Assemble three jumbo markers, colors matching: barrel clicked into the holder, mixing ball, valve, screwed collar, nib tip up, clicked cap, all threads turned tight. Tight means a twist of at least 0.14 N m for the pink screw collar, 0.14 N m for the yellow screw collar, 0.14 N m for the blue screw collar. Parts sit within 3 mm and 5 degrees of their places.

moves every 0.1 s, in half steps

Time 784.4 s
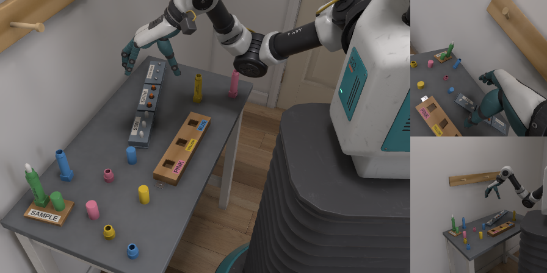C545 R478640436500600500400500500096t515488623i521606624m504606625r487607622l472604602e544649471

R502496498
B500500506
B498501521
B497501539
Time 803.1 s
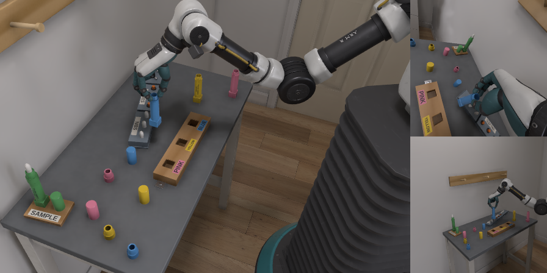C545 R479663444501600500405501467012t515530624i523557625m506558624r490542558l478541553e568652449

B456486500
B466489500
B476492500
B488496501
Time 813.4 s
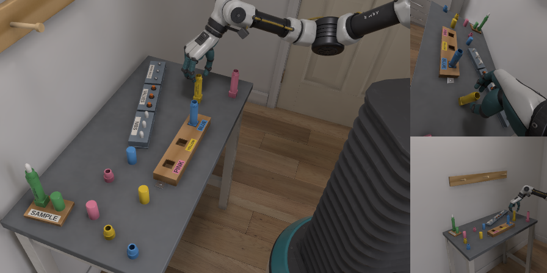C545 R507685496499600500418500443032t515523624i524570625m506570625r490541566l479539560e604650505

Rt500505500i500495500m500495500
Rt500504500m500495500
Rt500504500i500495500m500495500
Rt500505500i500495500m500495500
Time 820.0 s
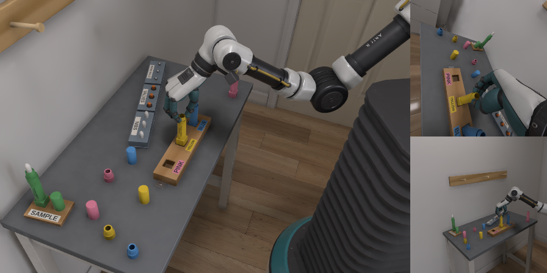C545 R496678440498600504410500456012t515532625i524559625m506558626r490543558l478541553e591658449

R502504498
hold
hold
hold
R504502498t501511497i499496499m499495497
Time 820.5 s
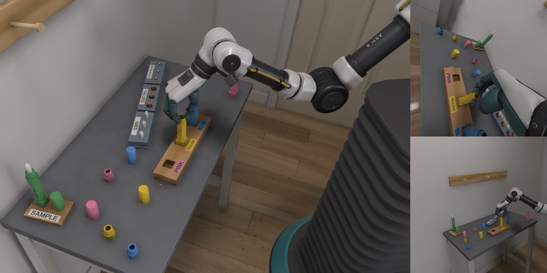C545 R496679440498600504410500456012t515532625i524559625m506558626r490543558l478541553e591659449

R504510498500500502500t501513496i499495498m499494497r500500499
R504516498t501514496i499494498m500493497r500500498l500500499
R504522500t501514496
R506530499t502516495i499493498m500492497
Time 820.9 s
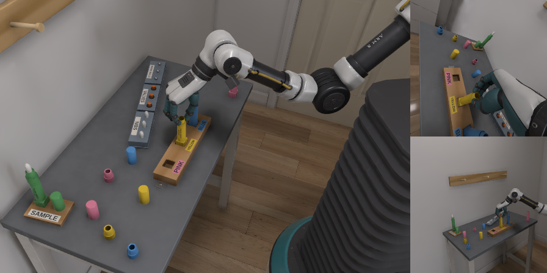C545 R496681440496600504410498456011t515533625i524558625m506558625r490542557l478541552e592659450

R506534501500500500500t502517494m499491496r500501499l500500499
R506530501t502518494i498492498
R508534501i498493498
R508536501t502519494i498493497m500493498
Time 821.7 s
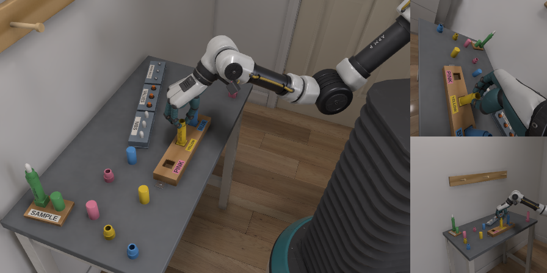C545 R496684440494600504410496456010t515532625i524557625m506557623r490543556l478541551e594660450

R506516499
R504508498
R504502498
hold
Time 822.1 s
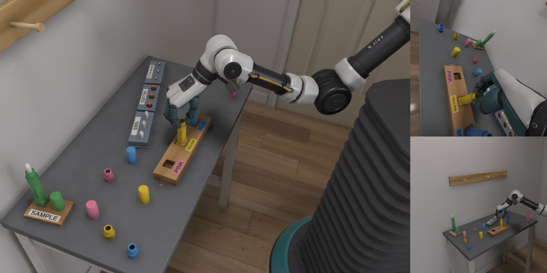C545 R496683440495600505410498456010t515532625i524557625m506557624r490543556l478541551e594660450

R504502498
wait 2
Rt501510498i499496499m500496499
Rt500499500i500499500m500499500
Rt500498500i500502500m500502500
Rt500496500i500504500m500504500
Rt500491500i500511500m500512501r500499502l500499501
Rt500487499i500515500m500518501r500498505l501497503
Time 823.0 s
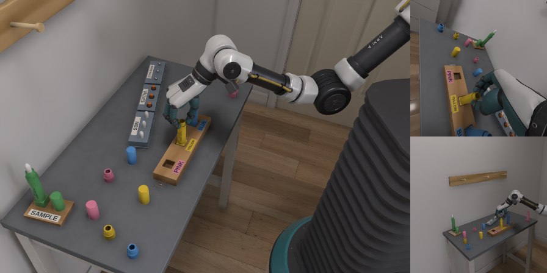C545 R496684440496600505410498456019t515527625i524563625m506559623r490543556l478541551e594660450

Rt500491499i500511500m500520502r500499504l501498505
Rt500497500m500508501r500497504
Rm500500501r500498504
Rt500501500l500501503
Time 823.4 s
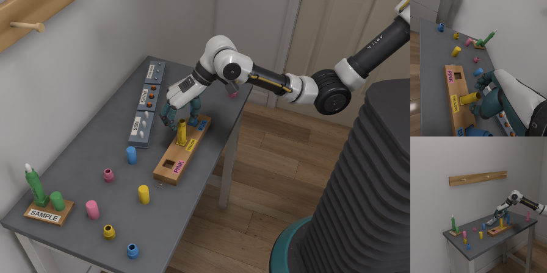C545 R496684440496600504410498456041t515519625i524573625m506576625r490540562l478539556e594660450

R504488500
R504474500r500500502l500500502
R504462502500496500500
R507458509500492500500l501500501
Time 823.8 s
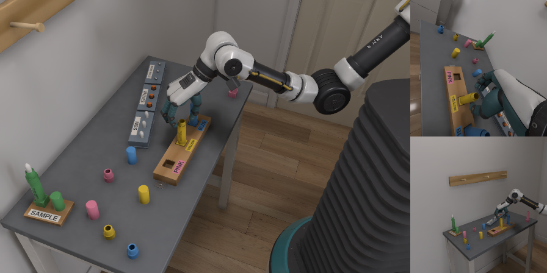C545 R496680440496600504411499455039t515520624i524573625m506574626r490539565l478539558e593660450

R516462527500484500500r500501501l501500501
R531470549498476498500
R544478568498468498500
R551486580498464498500
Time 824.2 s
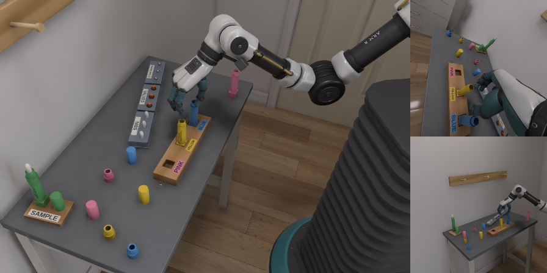C545 R501675449496600503419498442039t515520624i524574625m506574626r490540566l479539559e593660462

R556492583500462498500
R556496585500462496500
R556498585498462496500
R556498585498462496500
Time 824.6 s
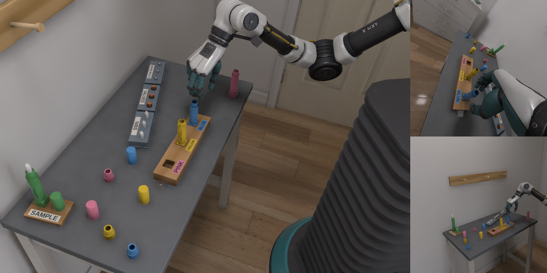C545 R512674466497600502436499423039t515520624i524574625m506574626r490540566l479539559e599658488

R556498587498462498500
R556496585498462498500
R556498585500462496500
R554498585500462496500
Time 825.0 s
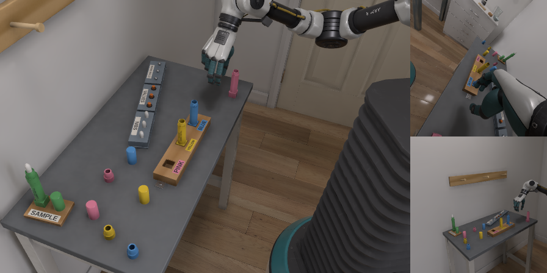C545 R522674481498600501456499410039t515520624i524574625m506574626r490540566l479539559e608646513

R552500582500464496500
R549500576498466498500
R544504566500470498500
R535506553500476498500
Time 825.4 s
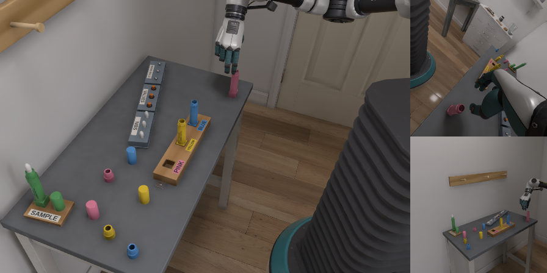C545 R533675499499600500482500402039t515520624i524574625m506574626r490540566l479539559e614633525

R525508536500482498500
R516508521500488498500
R509508509
hold
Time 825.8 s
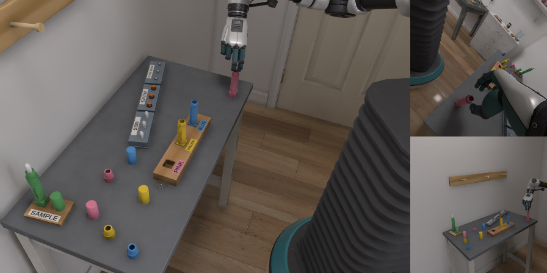C545 R537677504500600500491500400039t515520624i524574625m506574626r490540566l479539559e614631527

hold
hold
R502498500
R502500500
R502508500500498502500
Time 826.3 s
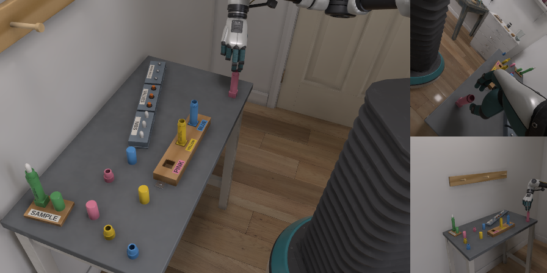C545 R537678505500600500491500400039t515520624i524574625m506574626r490540566l479539559e614632526

R502514500
R502522498
R502526498
R502522498
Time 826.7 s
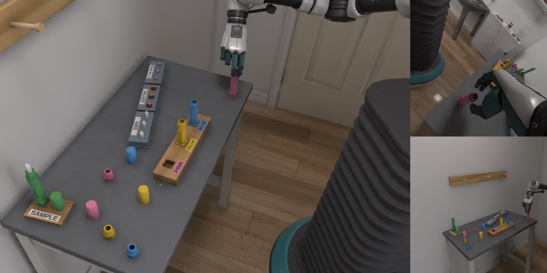C545 R537683505500600500492500400039t515520624i524574625m506574626r490540566l479539559e614634525

R502514498
R502506498
hold
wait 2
Rt500505500i500496500m501494499
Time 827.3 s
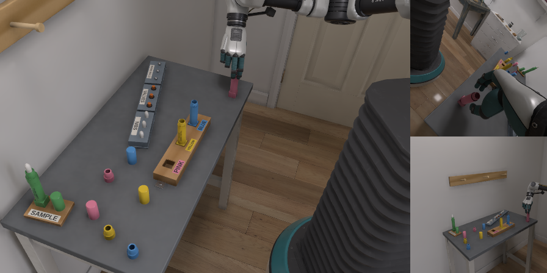C545 R537685505500600500492500400039t515520624i524574625m506574626r490540566l479539559e614636524

hold
Ri500496500m500495500
Rt500504500i500496500m500496500
Ri500496500m500496500
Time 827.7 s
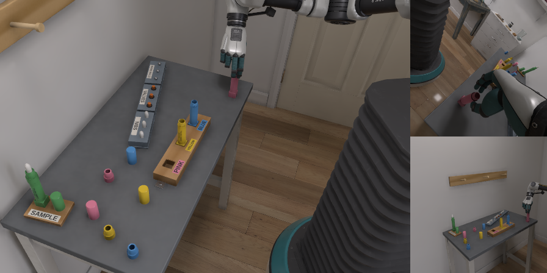C545 R537685505500600500492500400029t515525624i524569625m506568625r490540566l479539559e614636524

Rt500504500i500496500m500495500
Rt500504500i500496500m500496500
Rt500504500i500496500m500496500
Rt500504500i500496500m500495500
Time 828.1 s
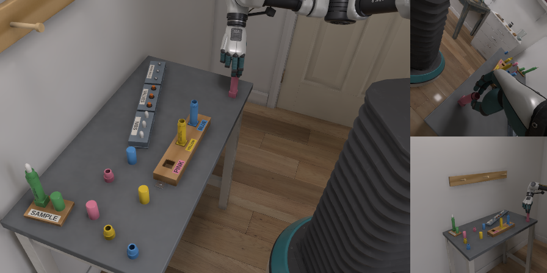C545 R537685505500600500492500400019t515529624i524564625m506562625r490540566l479539559e614636524

Rt500504500i500496500m500495500
Rt500504500i500496500m500495500
Rt500499500i500496500m500501500
Ri500496500
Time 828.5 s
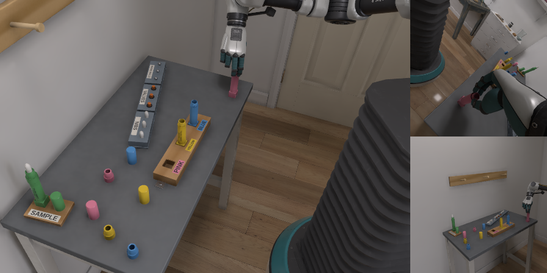C545 R537685505500600500492500400014t515531625i524559625m507560626r490540566l479539559e614636524

Rt500502499i499499500m500498499
Rt500508499m500496499r500500499
Rt500508498r500500497l500500498
R502492498i500499499
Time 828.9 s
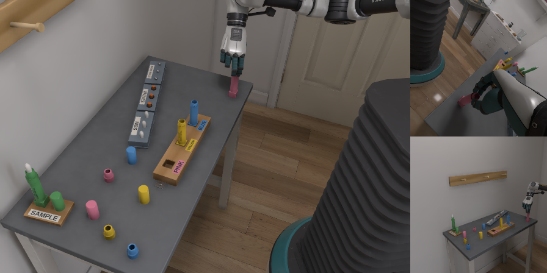C545 R537685505500600500492500400013t515531625i524559626m507560626r490540565l479539559e614636524

R502482498i500497499m499495498r500500497l500500497
R502470498r500500497
R502462498t501506499i499496499l500500498
R502468498r500501498l501501498
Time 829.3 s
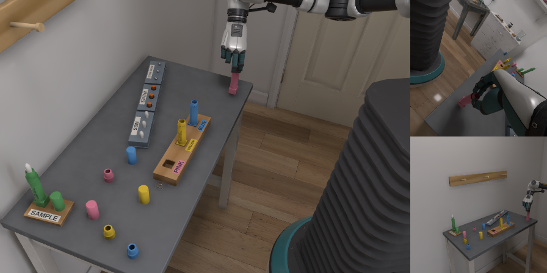C545 R537680505500600500492500400012t515532624i524559625m506559625r490540561l479540556e615633526

R502480498r500501498l501501498
Rt500507498r500501498l500501498
hold
hold
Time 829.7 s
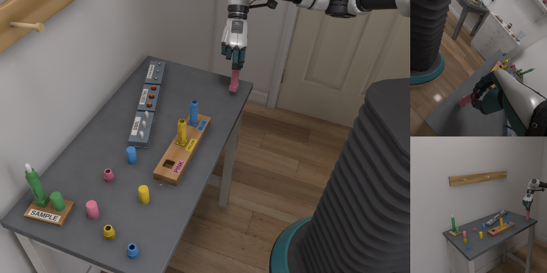C545 R537678505500600500492500400012t515532624i524559625m506559625r490541559l478541553e615632527

Rr500501499l500500499 B501498505
B503491518
B506483536
R496500504 B508476551
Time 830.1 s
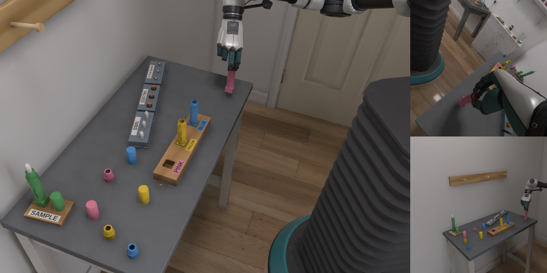C545 R531678501499600500497500400012t515532624i524559625m506559625r490542558l478541553e607632527

B510472559
B511471561
B509475553
R503494492502500500500 B506482540
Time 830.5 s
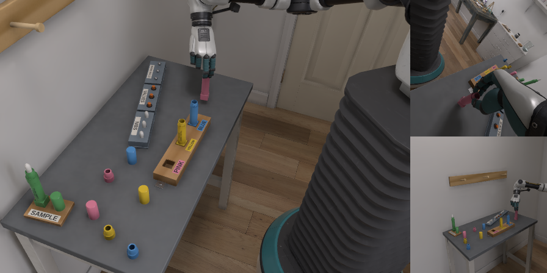C545 R510679491500600499514499401012t515532624i524559625m506559625r490542558l478541553e582632528

B503491521
hold
hold
hold
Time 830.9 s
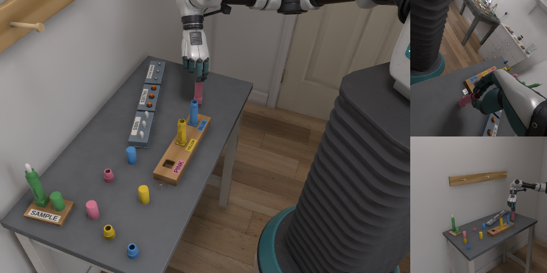C545 R507678486500600500518500402012t515532624i524559625m506559625r490542558l478541553e577632528

hold
hold
hold
hold
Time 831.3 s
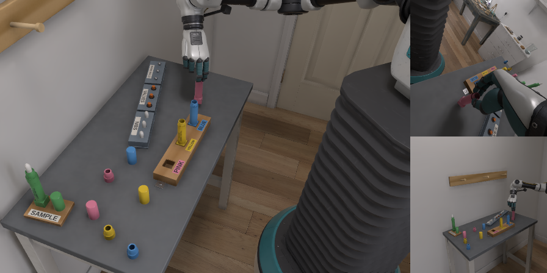C545 R507679487500600500518500402012t515532624i524559625m506559625r490542558l478541553e577632527

hold
hold
hold
R491486493500502500500
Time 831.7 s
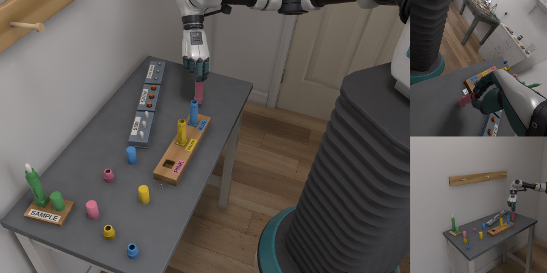C545 R507678487500600500518500402012t515532624i524559625m506559625r490542558l478541553e577632527

R478476482
R456474462500504500500
R439478443500506500500
R429484424500508500500
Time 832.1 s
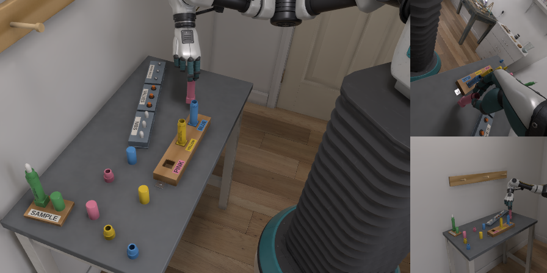C545 R499675481500600500515500401012t515532624i524559625m506559625r490542558l478541553e569638516

R428486412500510502500t500508498i499496498m500495498r499501499
R435490403502510502500r499501498l500501499
R447490398502508502500
R462490391502508500500i500496499
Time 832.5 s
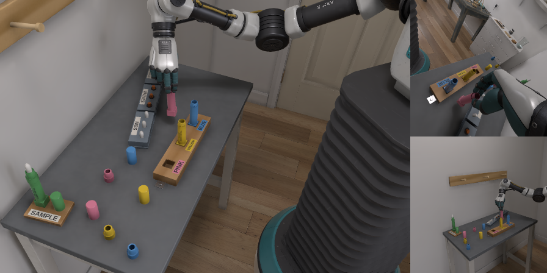C545 R485673462500600500509500400011t515532624i523558625m506558625r490543557l478542552e557641491

R476490386500510502500
R491492382500510502500
R506494385500508502500
R518494390500508502500
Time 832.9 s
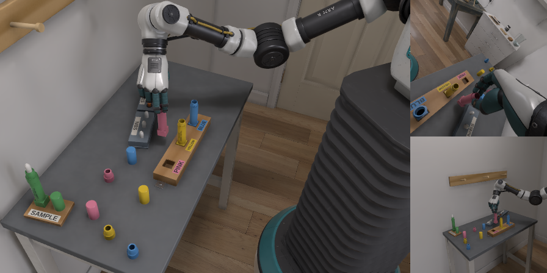C545 R482672439500600500503500400011t515532624i524558625m506558625r490543556l478542552e554643473

R525496399500508502500
R528500415500508500500
R526502433
R520506458500504500500
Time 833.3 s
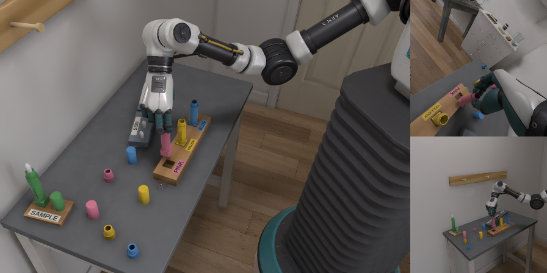C545 R486672422500600500498500400011t515532624i524558625m506558625r490543556l478542552e558647461

R514508477
R507506489
R504500496
hold
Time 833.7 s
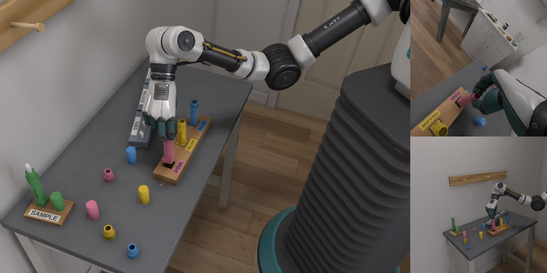C545 R488674419500600500497500400011t515532624i524558625m506558625r490543556l478542552e559648459

hold
R504498500496502504500
R506500501493504507500
R506504503
R504508502
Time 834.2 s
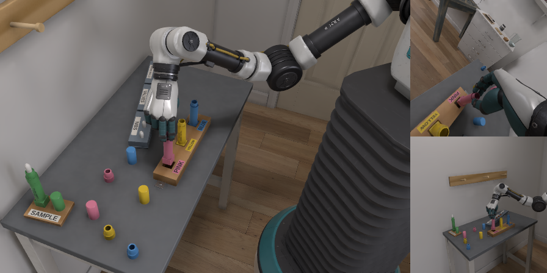C545 R488675419497600497495497400011t515532624i524558625m506558625r490543556l478542552e561651461

R504512498
R504516498
R502512498
R502506500
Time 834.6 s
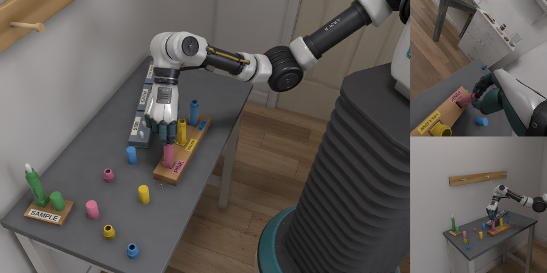C545 R488678419497600497495497400011t515532624i524558625m506558625r490543556l478542552e562651461

R502500500
hold
hold
hold
R504504498t501513496i498494498m500493496
